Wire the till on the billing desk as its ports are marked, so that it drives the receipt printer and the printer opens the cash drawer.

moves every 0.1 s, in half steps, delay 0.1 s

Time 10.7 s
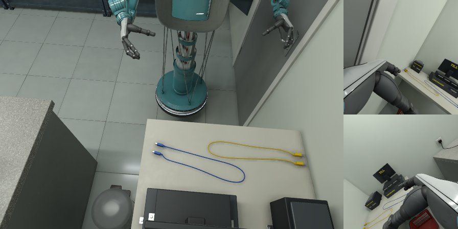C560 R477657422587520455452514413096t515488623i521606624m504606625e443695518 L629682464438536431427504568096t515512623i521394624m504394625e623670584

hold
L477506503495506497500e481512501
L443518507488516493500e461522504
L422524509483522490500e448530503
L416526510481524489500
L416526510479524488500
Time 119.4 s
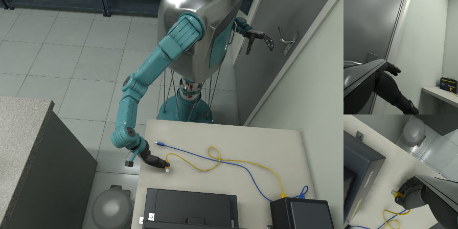C560 R502714318594526477476596511008t518549622i521573624m506571625e465695398 L622712477498530405416551518096t515512623i521394624m504394625e536699541

Rm495501502
Ri500489501m494500502
Rt501511493i500487499m497497501
Rt501508495m501494499
Rm503494498
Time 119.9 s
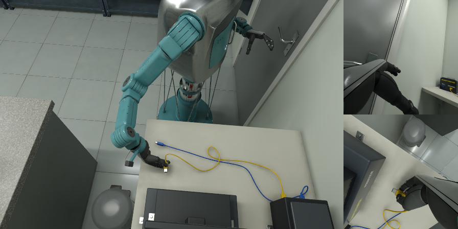C560 R502714318594526477475596510005t519554617i522575627m500573627e465695398 L622712477498530405416551518096t515512623i521394624m504394625e536699541

hold
hold
hold
R503506483490504510500
R506512464481510521500
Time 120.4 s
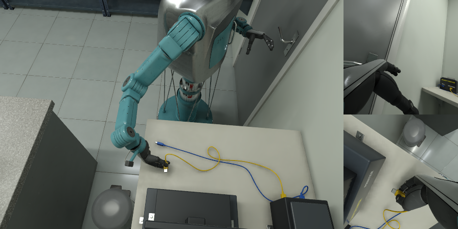C560 R502715317593528475473596508005t520553618i522574627m502572627e465695398 L622712477498530405416551518096t515512623i521394624m504394625e536699541

R509514452476512526500
R509512448477510524500
R504508447485506515500
R498504451494504506500
R496502470
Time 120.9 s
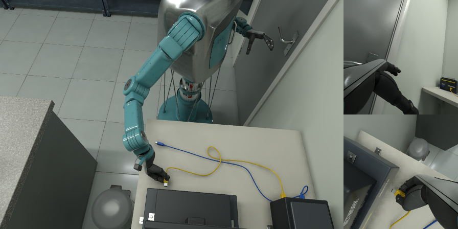C560 R503718303585538464458591496005t520553618i522574627m502572627e467695393 L622712477498530405416551518096t515512623i521394624m504394625e536699541

R499500490
hold
hold
R501502498502504497500
R502502497505506496500
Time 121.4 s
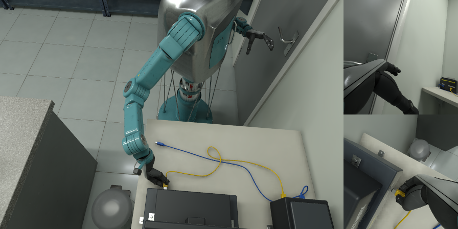C560 R503718302585538463458591497005t520553618i522574627m502572627e467695392 L622712477498530405416551518096t515512623i521394624m504394625e536699541

R503500495
R501498494501502498500
R499500493
R499500493
R499500490
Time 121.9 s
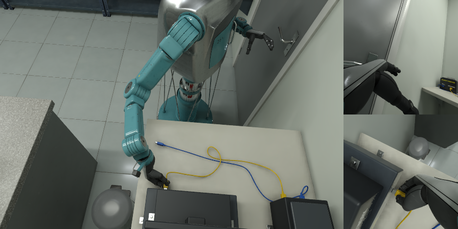C560 R503718301585537462460592500006t519552618i522574627m502572627e468694390 L622712477498530405416551518096t515512623i521394624m504394625e536699541

R500498488
R499498490
hold
hold
R501498498
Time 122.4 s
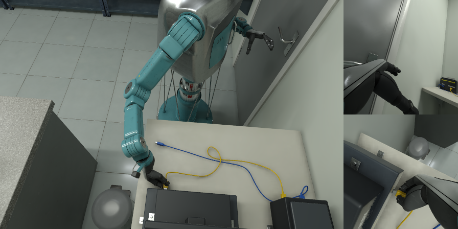C560 R503718300585537462460592500006t517553618i522574627m502573627e468694390 L622712477498530405416551518096t515512623i521394624m504394625e536699541

R501498503
R502500505
R501500507
R501500507
hold
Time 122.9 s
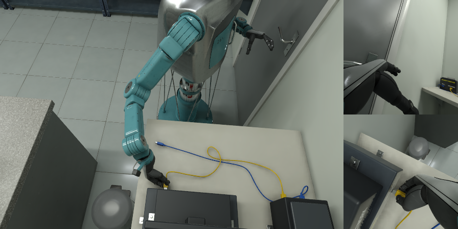C560 R503718302584537461460592500006t519552618i522574627m502572627e468695391 L622712477498530405416551518096t515512623i521394624m504394625e536699541

hold
hold
R504500497502504501500
R505500496504506500500
R504500493504504500500
R500502491502502501500
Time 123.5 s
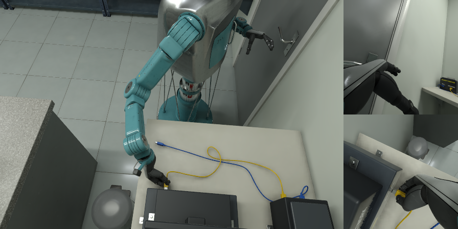C560 R504718301583538460460591502006t519552618i522574627m502572627e468695390 L622712477498530405416551518096t515512623i521394624m504394625e536699541

R502500492501502510500
R503498495500500516500
R501498494499500506500
R497500494499500490500
R494500494498500478500
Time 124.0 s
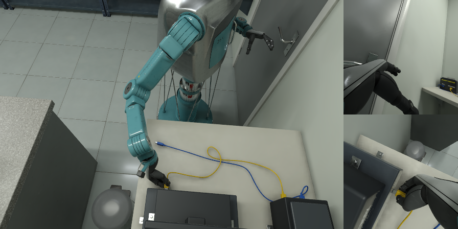C560 R504718300581543460455589504005t518552618i522574627m502572627e468694389 L622712477498530405416551518096t515512623i521394624m504394625e536699541

R495500493497500477500
R499498490497500494500
R501498487499500511500
hold
R500498488497502505500
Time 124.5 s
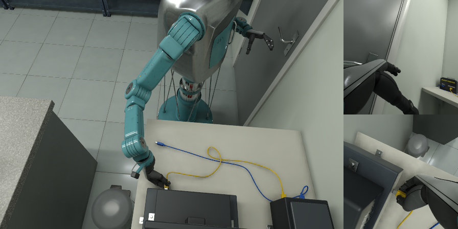C560 R503718300584538460460592504006t517553618i521574627m502573627e469694389 L622712477498530405416551518096t515512623i521394624m504394625e536699541

hold
hold
R500498496
R502498501
R501498503
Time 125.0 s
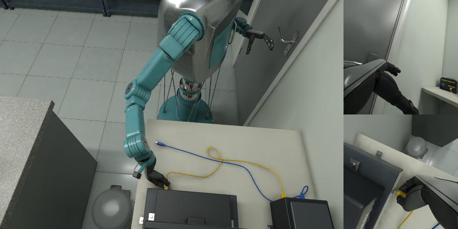C560 R504718300583539459459591504006t517553618i522574627m502573627e469694389 L622712477498530405416551518096t515512623i521394624m504394625e536699541

R500498504e492498507
R500500504
hold
hold
hold
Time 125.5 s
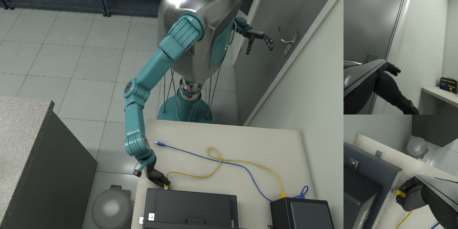C560 R504718301583538459459591503006t518552618i522574627m502572627e467694390 L622712477498530405416551518096t515512623i521394624m504394625e536699541

R499502502501500498500
R497504501502500497500
R497502496
R499500493502500501500
R501500494501500510500
R501500494500500516500
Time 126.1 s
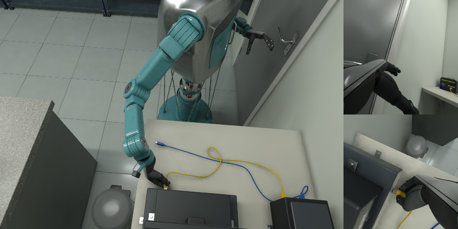C560 R503718300583539460459591504005t518552618i522574627m502572627e468694389 L622712477498530405416551518096t515512623i521394624m504394625e536699541

R500500496499500506500
R498500495499502490500
R494500494498502478500
R494500494497500477500
R496500491498500492500
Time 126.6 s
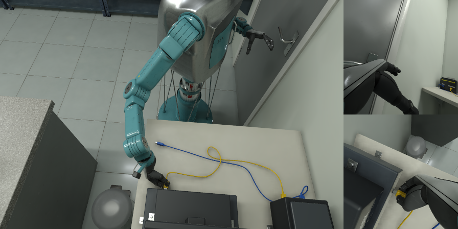C560 R503718300584535459464593504005t517552618i522574627m502572627e469695390 L622712477498530405416551518096t515512623i521394624m504394625e536699541

R500498488500500509500
R501498489499500513500
hold
hold
R499498497
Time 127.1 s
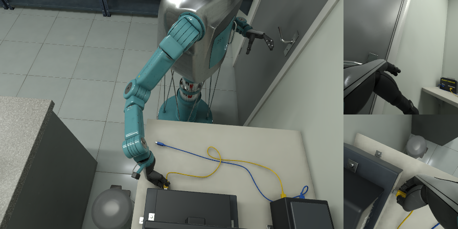C560 R503718300583538460460592505006t517553618i521574627m502573627e468694389 L622712477498530405416551518096t515512623i521394624m504394625e536699541

R499498502
R500500504
R501500507
hold
hold
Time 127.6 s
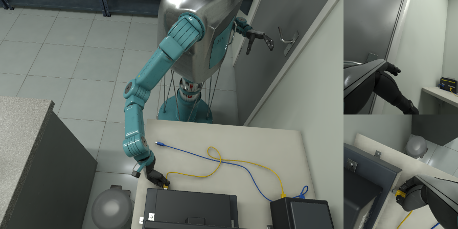C560 R503718301583538459460592504006t518552618i522574627m502572627e468694391 L622712477498530405416551518096t515512623i521394624m504394625e536699541

hold
R497498501498500499500
R496498500496500500500
R497498496
R499500493499500502500
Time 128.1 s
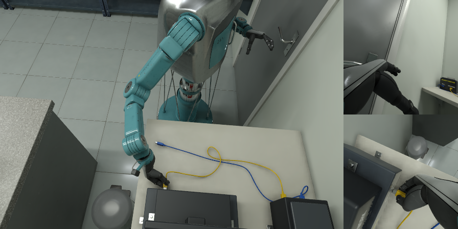C560 R503718301583537458460592502006t518552618i522574627m502572627e468695391 L622712477498530405416551518096t515512623i521394624m504394625e536699541

R502500492501500510500
R503498495500500516500
R499498497499500506500
R497500498499500490500
R495502497498500478500
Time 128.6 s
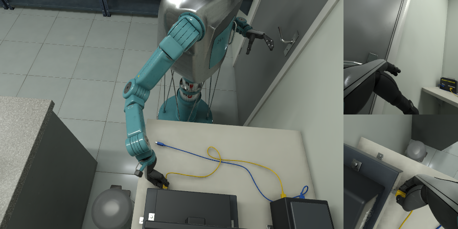C560 R503718300582540459457590502006t518552618i522574627m502572627e468694390 L622712477498530405416551518096t515512623i521394624m504394625e536699541

R495502497499500477500
R497500494499500493500
R500498491500500512500
hold
hold
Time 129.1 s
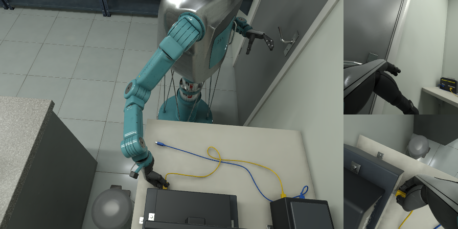C560 R502718299584536459461592502005t518552618i522574627m502572627e468694389 L622712477498530405416551518096t515512623i521394624m504394625e536699541

R499500497499500502500
hold
R500500496499502502500
R502500492500512500500
R504498489500518500500
R501498489499504502500
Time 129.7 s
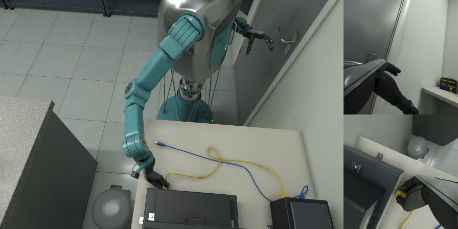C560 R503718298581537455461592505005t517553618i522574627m502572627e469695390 L622712477498530405416551518096t515512623i521394624m504394625e536699541

R496500491497486501500
R491500491498476499500
R491500491498478499500
R498500492499494502500
R502498492499514502500
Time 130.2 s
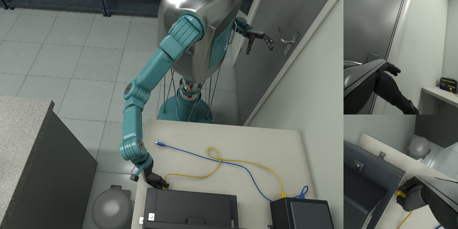C560 R502718298586537465461592500005t517552618i521574627m502572627e468692387 L622712477498530405416551518096t515512623i521394624m504394625e536699541

R504498493497524501500
R505500491497522501500
R502500492497506501500
R496500491497486501500
R494500490498476499500
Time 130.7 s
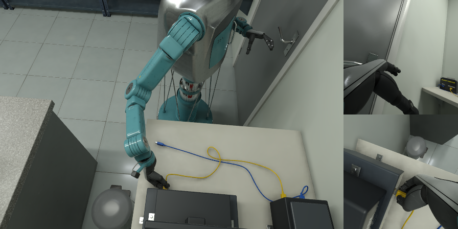C560 R503718298581537455460592504005t517553617i521574627m502572626e469694388 L622712477498530405416551518096t515512623i521394624m504394625e536699541

R494498490498478499500e490478481
R499498490499496502500
R502500492499514502500
R505500491497524501500
R505500491497522501500
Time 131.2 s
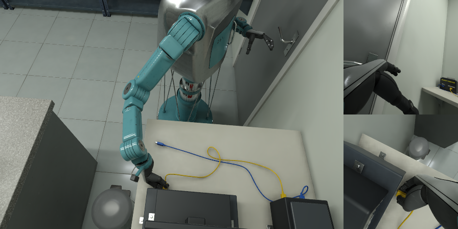C560 R502718298583537459460592503005t517553617i521574627m502572627e468693388 L622712477498530405416551518096t515512623i521394624m504394625e536699541

R501500489497506501500
R497500489497486501500
R492500489498476499500
R492500489498478499500
R499498490497496501500
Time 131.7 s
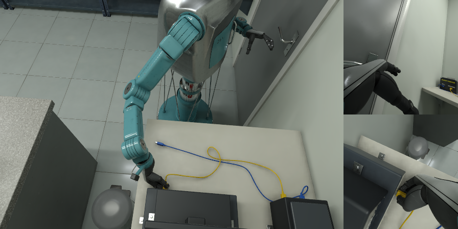C560 R502718298585537463461592501005t517552617i521574627m502572627e468692386 L622712477498530405416551518096t515512623i521394624m504394625e536699541

R502498492497512501500
R502500492497512501500
R500500491497506501500
hold
hold
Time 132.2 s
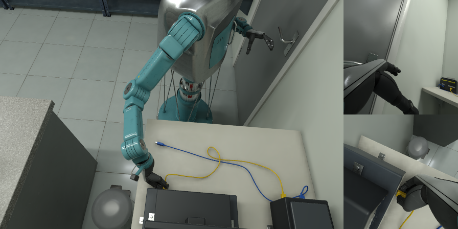C560 R502718297583537459461592503005t517553617i521574627m502572627e468693388 L622712477498530405416551518096t515512623i521394624m504394625e536699541

R503500490497510501500
R503500490497518501500
R501500489497506501500
R497500489497486501500
R494500490497476501500
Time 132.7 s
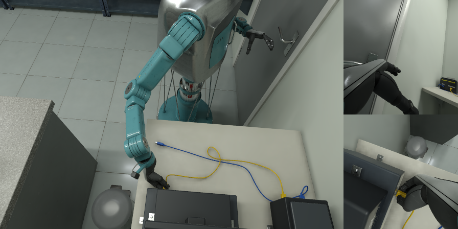C560 R503718297581537455460592504005t517553617i521574627m502572626e468693388 L622712477498530405416551518096t515512623i521394624m504394625e536699541

R494500490498478499500
R499500490500496500500
R500500491499514502500
R505500491497524501500
R505500491497522501500
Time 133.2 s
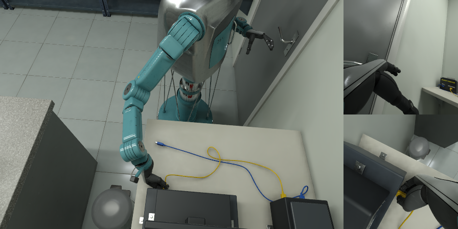C560 R502718297583537459460592503005t517552617i521574627m502572627e468693388 L622712477498530405416551518096t515512623i521394624m504394625e536699541

R500498491497504501500
R497500489497486501500
R495500488497476501500
R495500488497478501500
R499500490498496499500
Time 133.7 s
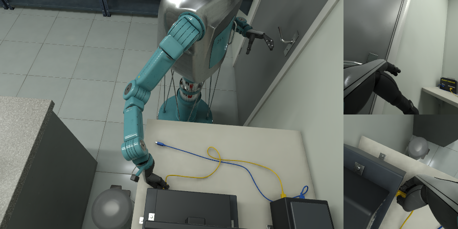C560 R502718297585538463460592501005t517552617i521574627m502572627e468691385 L622712477498530405416551518096t515512623i521394624m504394625e536699541

R502498492497514501500e498504508
R505498491497524501500e500510516
R503500490497522501500
R501500489497506501500
R498500487496486500500
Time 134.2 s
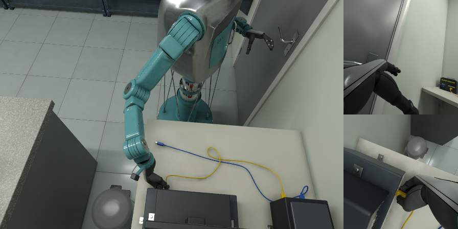C560 R503718297580538454460592506005t517552617i520574627m502572627e468693388 L622712477498530405416551518096t515512623i521394624m504394625e536699541

R493500487497476498500
R493500487497478501500
R500500488497496501500
R501500489497514501500
hold
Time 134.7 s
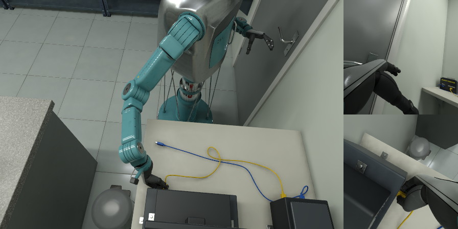C560 R502718297585537463460592502005t517552618i520574627m502572627e467691386 L622712477498530405416551518096t515512623i521394624m504394625e536699541

R501500489496506500500
hold
hold
R501500489497510501500
R502500488497518501500
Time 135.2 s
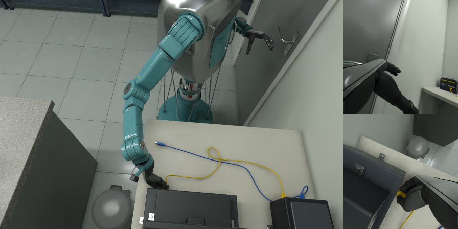C560 R502718297583537458461592504005t517552618i520574627m502572627e468692387 L622712477498530405416551518096t515512623i521394624m504394625e536699541

R501500487497504501500
R496500486496486500500
R494500485496478500500
R496500486497478501500
R498500487497496501500
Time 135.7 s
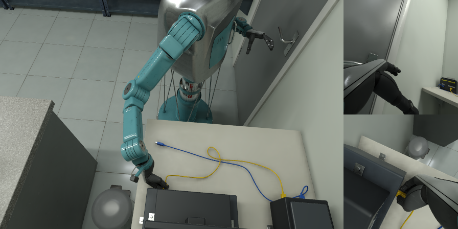C560 R502718297585537463461592502006t516552618i520574627m502572627e467691385 L622712477498530405416551518096t515512623i521394624m504394625e536699541

R501500489496514500500
R504500489495524502500
R504500489497522501500
R501500487497506501500
R496500486496486500500
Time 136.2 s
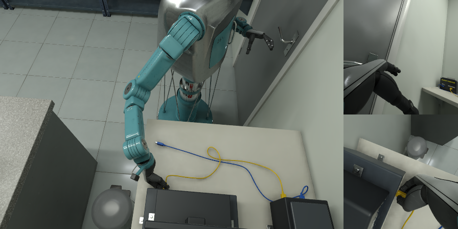C560 R503718296580538454461592506005t517552617i520574627m502572626e468693387 L622712477498530405416551518096t515512623i521394624m504394625e536699541

R494500485496476500500
R494500485496478500500
R498500487497496501500e494490494
R502500488497514501500
R501500489495514502500
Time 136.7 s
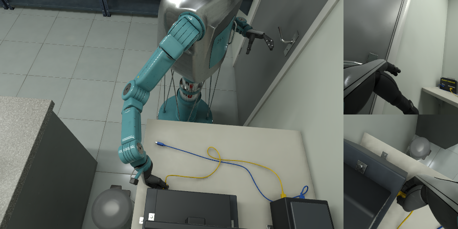C560 R502718296585538463460592502006t516552618i520573627m502572627e467691386 L622712477498530405416551518096t515512623i521394624m504394625e536699541

hold
hold
R499500497
R499500506
R499500506
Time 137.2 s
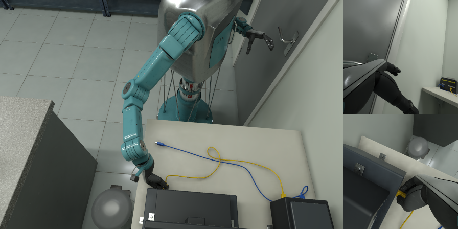C560 R502718297583537459460592502006t517552618i521574627m502572626e467692388 L622712477498530405416551518096t515512623i521394624m504394625e536699541

hold
R499500502500500500500
hold
Rt497489505i499504498m500507500
Rt496472507i498509498m499513500
Rt497469507i497509498m499515500
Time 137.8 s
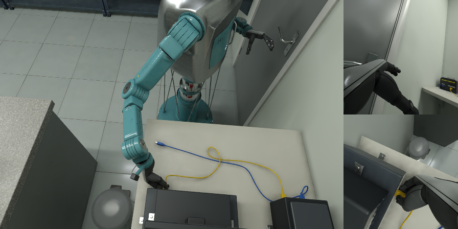C560 R502718297583537459460592502011t518549620i522575626m502575626e467692388 L622712477498530405416551518096t515512623i521394624m504394625e536699541

Rt497473503i498505498m500506500
Rt499492500i500498499m501498499
Rt500504499i502495500m502495499
Rt500509500
Ri501497501
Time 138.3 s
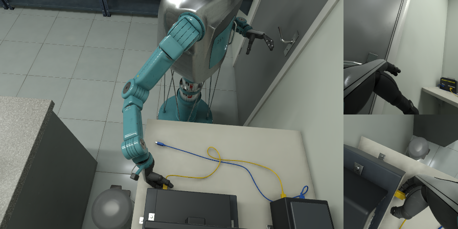C560 R502718297583537459460592502041t515524624i521578625m503581626e467692388 L622712477498530405416551518096t515512623i521394624m504394625e536699541

Rt500504500
hold
hold
R501500507t500501500
R502500513
R501500510
